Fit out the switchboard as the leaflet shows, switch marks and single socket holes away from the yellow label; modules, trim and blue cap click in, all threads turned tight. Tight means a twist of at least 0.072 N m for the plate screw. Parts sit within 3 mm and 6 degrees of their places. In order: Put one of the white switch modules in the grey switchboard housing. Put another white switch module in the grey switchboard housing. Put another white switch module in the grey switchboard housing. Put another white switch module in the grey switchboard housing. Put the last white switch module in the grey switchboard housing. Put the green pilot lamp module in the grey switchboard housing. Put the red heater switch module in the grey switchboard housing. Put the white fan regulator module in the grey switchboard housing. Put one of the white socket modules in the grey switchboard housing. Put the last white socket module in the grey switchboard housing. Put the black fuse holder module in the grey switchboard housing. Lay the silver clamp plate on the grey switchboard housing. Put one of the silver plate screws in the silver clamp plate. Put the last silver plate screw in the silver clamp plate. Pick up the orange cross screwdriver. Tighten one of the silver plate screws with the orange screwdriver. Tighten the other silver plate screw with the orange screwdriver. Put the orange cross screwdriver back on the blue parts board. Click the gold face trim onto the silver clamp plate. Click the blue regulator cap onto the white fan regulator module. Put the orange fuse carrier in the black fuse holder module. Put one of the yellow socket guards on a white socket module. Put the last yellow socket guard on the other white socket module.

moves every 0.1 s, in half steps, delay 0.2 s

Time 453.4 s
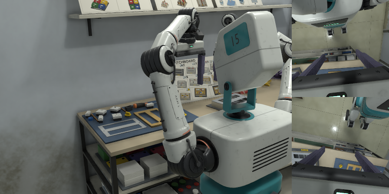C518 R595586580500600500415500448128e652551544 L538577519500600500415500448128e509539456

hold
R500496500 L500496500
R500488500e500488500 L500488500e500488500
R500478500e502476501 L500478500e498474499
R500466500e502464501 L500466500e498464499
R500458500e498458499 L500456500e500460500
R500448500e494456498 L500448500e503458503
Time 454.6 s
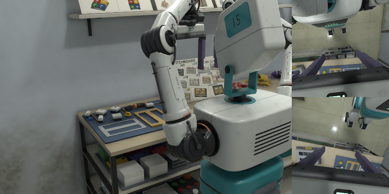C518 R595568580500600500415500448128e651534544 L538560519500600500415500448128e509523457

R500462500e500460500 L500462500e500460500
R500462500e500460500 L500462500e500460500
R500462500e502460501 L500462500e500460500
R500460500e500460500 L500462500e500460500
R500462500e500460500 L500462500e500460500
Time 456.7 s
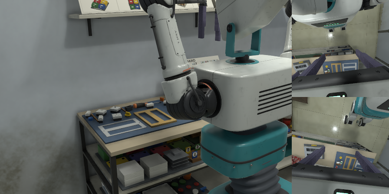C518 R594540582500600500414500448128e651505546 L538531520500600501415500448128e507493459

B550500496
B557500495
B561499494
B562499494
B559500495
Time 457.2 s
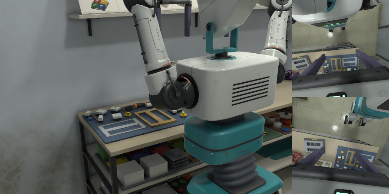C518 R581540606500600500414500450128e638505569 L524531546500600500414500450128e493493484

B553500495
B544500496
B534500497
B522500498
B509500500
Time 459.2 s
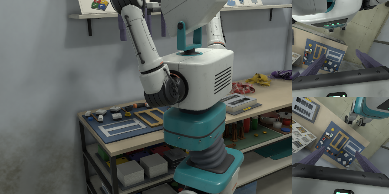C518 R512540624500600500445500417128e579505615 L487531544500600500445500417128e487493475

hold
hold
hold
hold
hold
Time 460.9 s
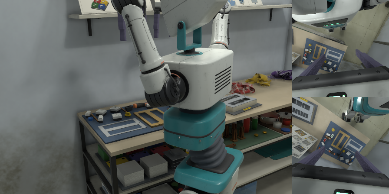C518 R526541633490599496435490424128e598510618 L487531545500600500445500417128e487493475

R552534521485510517500e569552513
R545542517483506516500e567562515
R537550508481502517500e559568519
R523558498478500519500e552578521
R510562486476496518500e542586522
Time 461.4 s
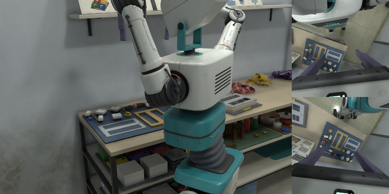C518 R539550639473595483433469432128e617526622 L487531545500600500445500417128e487493475

R496562476476490518500e526590526
R479560463476484520500e513592529
R467556449478478519500e498590531
R459554445481476515500e483586532
R457560455485482508500e471578536
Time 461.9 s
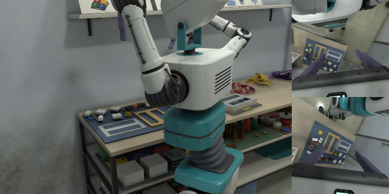C518 R538567633458582460448442437128e623551629 L487531545500600500445500417128e487493475

R457570475491492495500e463566529
R462578495498500485500e461550526
R464584509504506480500e459536522 Le499494498
R466582511508508479500e459528522
R466576509510506478500e457520521
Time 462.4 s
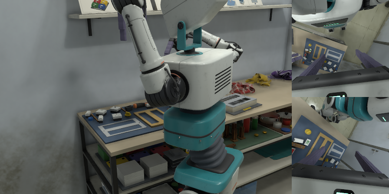C518 R527585625464578449452438438128e613568637 L487531545500600500445500417128e487492475

R467572507514504479500e455512519
R469566508518502480500e456504517
R471560506518502480500e452502516
R473552509519502483500e453500514
R476546512523502486500e457494511
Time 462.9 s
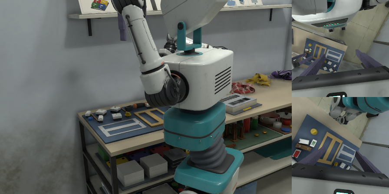C518 R518605628479590460439457433128e600571642 L487531545500600500445500417128e487493475

R478538512522500488500e464492509
R482532514522500488500e462488508
R484528514522500489500e463486506
R485522515521500491500e467484505
R487516515521500493500e476484504
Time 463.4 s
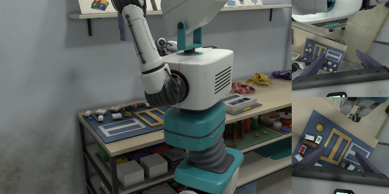C518 R512617631493598480434480427128e589569645 L487531545500600500445500417128e487493475

R489512516518500495500e478486504
R492508514516500496500e482490499
R492506512512500495500e485492500
R496504507509500496500e485490500
R498502506
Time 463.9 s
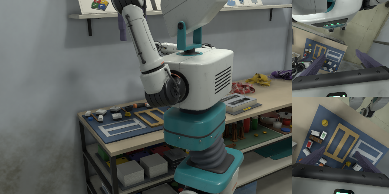C518 R509620635499600496434496425128e583565645 L487531545500600500445500417128e487493475

hold
R499500502502500501500
hold
hold
hold
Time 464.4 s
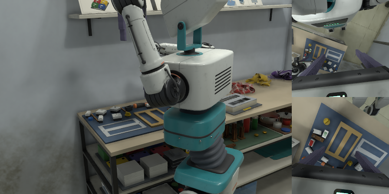C518 R508621636500600500433500425128e582565645 L487531545500600500445500417128e487493475

R497500512500504500460
R494502527498510499460
R489508553498520499460
R484518579500528500500
R480540600502536501500
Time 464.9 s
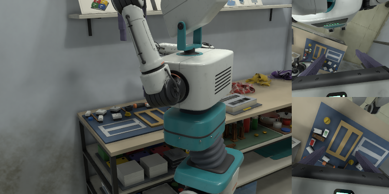C518 R507621640500600499429500429128e581565645 L487531545500600500445500417128e487493475

R477560610502540501460
R479570604502538501471
R483570591502534501500
R488554565504524501500
R491534539504514501500
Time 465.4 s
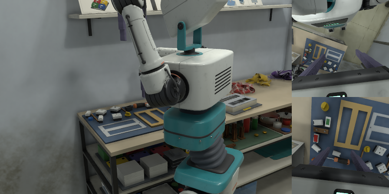C518 R502635667501600498410500457088e572570645 L487531545500600500445500417128e487493475

R495516519
R498504506502502501500
hold
R500500500
hold
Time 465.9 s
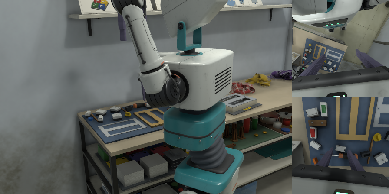C518 R501641674500600500406500465059e570572645 L487531545500600500445500417128e487493475

hold
R501522496500508500500
R502544494499514502500
R501546496
R500536500
R500520500500500500500
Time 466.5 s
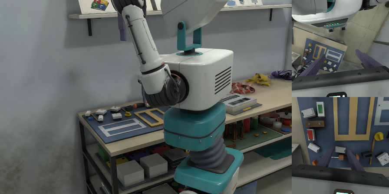C518 R501647673500600500404500471059e570574644 L487531545500600500445500417128e487493475

hold
R500500500
hold
R500500500500500500460
R500500500500500500460
R500500500500500500460
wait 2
R500500500500500500490
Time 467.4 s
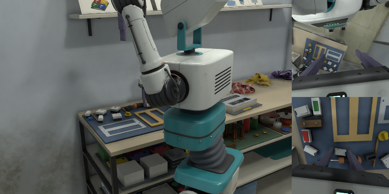C518 R501651673500600500404500472049e570575644 L487531545500600500445500417128e487493475

R500496500500500500490
R500482500500500500490
R502464501
R506440500500502500500
R515424500500506500500
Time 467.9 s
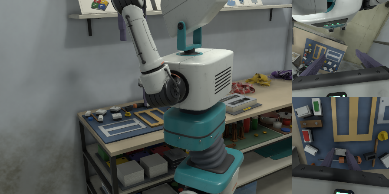C518 R501648673500600500404500472046e571574645 L487531545500600500445500417128e487493475

R544440500500514500500e542470506
R575468500498522499500
R603488502498532499500
R622496501498538499500
R631500500498540499500
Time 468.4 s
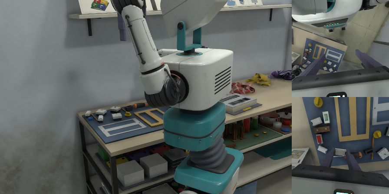C518 R513634674499600500401499484046e586568645 L487531545500600500445500417128e487493475

R631500500498542499500
R633502500499542498500
R632502502499540498500
R632500502498540499500
R633500500498542499500
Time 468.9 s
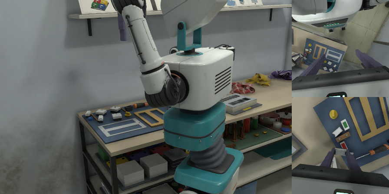C518 R549634674500600500403499523046e617566635 L487531545500600500445500417128e487493475

R631500500500542500500
R630500502501540498500e570492435
R632500502499540498500e560498436
R630500502498540499500e550498439
R622502501500538500500
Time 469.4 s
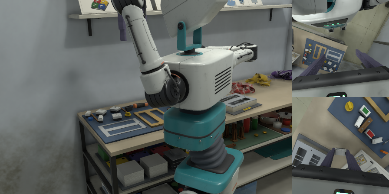C518 R585634674499600500419499558046e638563617 L487531545500600500445500417128e487493475

R608504501501534498500
R579512501499524498500
R548518501501514498500
R521514500501506498500
hold
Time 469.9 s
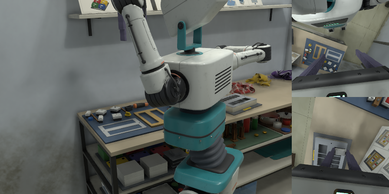C518 R612635674499600500439500579046e645562607 L487531544500600500445500417128e487493475

hold
R500500500500500500500
hold
R500500500
hold
hold
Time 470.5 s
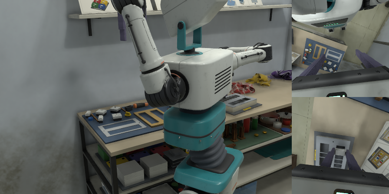C518 R614637674500600500441500581046e646562606 L487531545500600500445500417128e487493475

R498510501
R498520501
R500520500
R500514500
R500512500e500506500
R500510500e500506500
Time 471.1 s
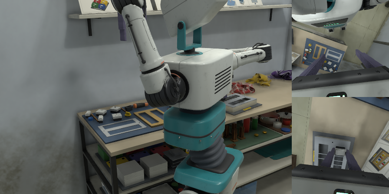C518 R614641674500600500441500581046e645562607 L487531545500600500445500417128e487493475

R500506500e500504500
R500506500500498500500e499502502
hold
hold
hold
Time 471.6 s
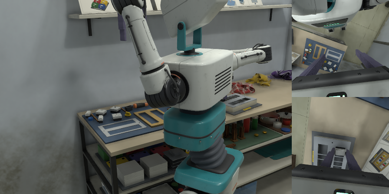C518 R614642674500600500440500580046e645563607 L487531544500600500445500417128e487493475

hold
R502506501
hold
R504504501
hold
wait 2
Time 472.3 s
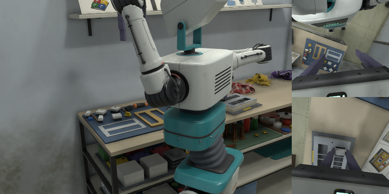C518 R614642674500600500440500580046e645563607 L487531544500600500445500417128e487493475

R499504502
hold
hold
hold
R498504501
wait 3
R498504499
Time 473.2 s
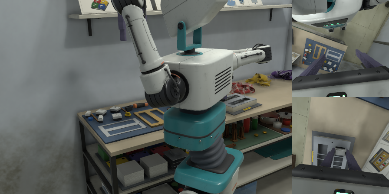C518 R614642674500600500440500580046e645563607 L487531544500600500445500417128e487493475

hold
R499504498
hold
hold
hold
R499504496
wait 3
R502504499
hold
hold
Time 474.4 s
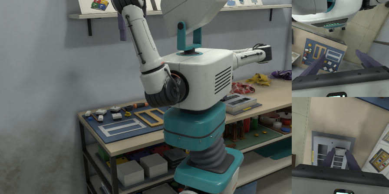C518 R614642674500600500440500580046e645563607 L487531545500600500445500417128e487493475

hold
hold
R504504499
hold
hold
R502504499
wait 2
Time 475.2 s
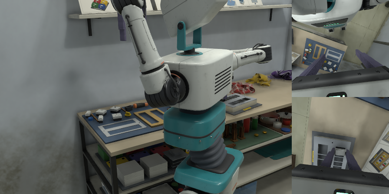C518 R614642674500600500440500580046e645563607 L487531545500600500445500417128e487493475

R504504501
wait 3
R504504501
R503504503
hold
hold
